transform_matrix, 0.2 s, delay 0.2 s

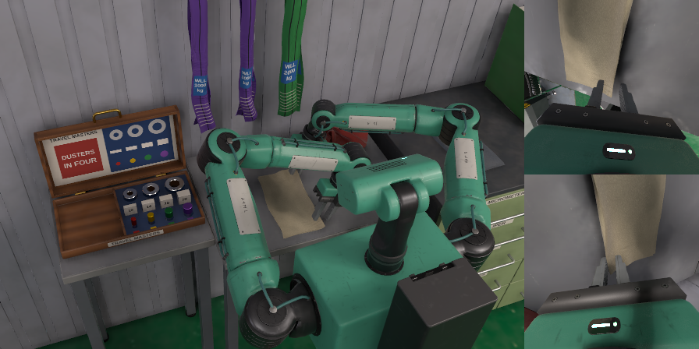R 612 -88 23, 2 34 -94, 6 94 34, 15. L 417 -75 24, 2 35 -94, -7 -93 -35, 30. Base. Camera -528 555 1282, 65 -30 -70, -40 -92 3
right matrix: -0.998 0.062 0.019 0.612 0.065 0.938 0.341 -0.088 0.003 0.341 -0.940 0.023; gripper: 0.015
left matrix: 0.997 -0.073 0.016 0.417 -0.074 -0.934 0.348 -0.075 -0.010 -0.349 -0.937 0.024; gripper: 0.030
base: 0.000 0.000 0.000

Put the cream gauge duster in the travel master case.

right matrix: -0.998 0.061 0.019 0.611 0.064 0.938 0.340 -0.109 0.003 0.340 -0.940 0.036; gripper: 0.030
left matrix: 0.997 -0.074 0.017 0.415 -0.075 -0.934 0.348 -0.097 -0.009 -0.348 -0.937 0.038
